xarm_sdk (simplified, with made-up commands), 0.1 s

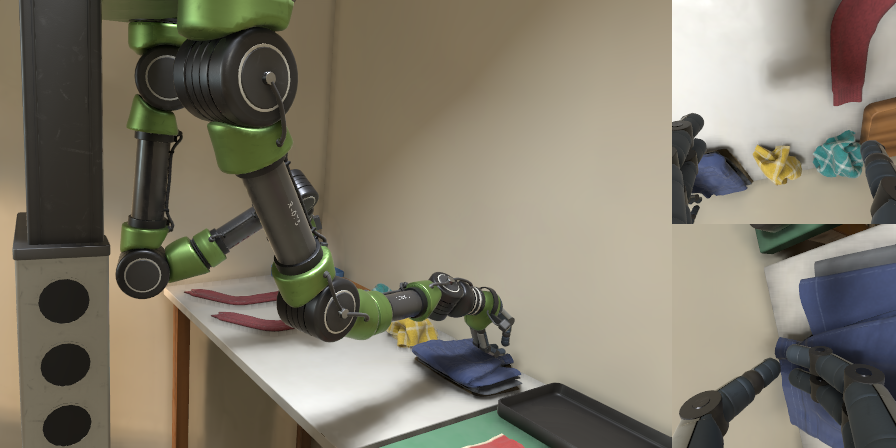R 758 -29 875, 61 7 -79, -79 1 -61, 5, tips 0 -12 146, 12 11 146, -12 11 147. L 430 253 982, 34 4 -94, 21 97 12, 126, tips 0 75 146, 12 -74 146, -12 -74 147. Base. Camera -145 -981 1376, 44 88 -20, 90 -44 6
right.set_servo_cartesian([757.7, -29.3, 875.5, -142.0, 3.6, -87.7])
right.set_gripper_position(36)
right.move_thumb(0.0, -11.7, 145.8)
right.move_index(11.5, 10.6, 146.4)
right.move_middle(-11.5, 10.8, 146.9)
left.set_servo_cartesian([429.8, 253.5, 981.6, 172.9, 18.9, 165.8])
left.set_gripper_position(850)
left.move_thumb(0.0, 75.0, 145.7)
left.move_index(11.5, -74.0, 146.4)
left.move_middle(-11.5, -73.9, 146.9)
base.move(0.0, 0.0, 0.0)

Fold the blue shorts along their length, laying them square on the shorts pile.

right.set_servo_cartesian([760.6, -31.4, 859.4, -142.1, 3.6, -87.7])
right.set_gripper_position(34)
right.move_thumb(0.0, -11.6, 145.8)
right.move_index(11.5, 11.2, 146.4)
right.move_middle(-11.5, 11.1, 147.5)
left.set_servo_cartesian([429.7, 253.5, 981.6, 172.9, 18.9, 165.8])
left.set_gripper_position(847)
left.move_thumb(0.0, 74.9, 145.8)
left.move_index(11.5, -74.4, 146.2)
left.move_middle(-11.5, -74.1, 146.9)
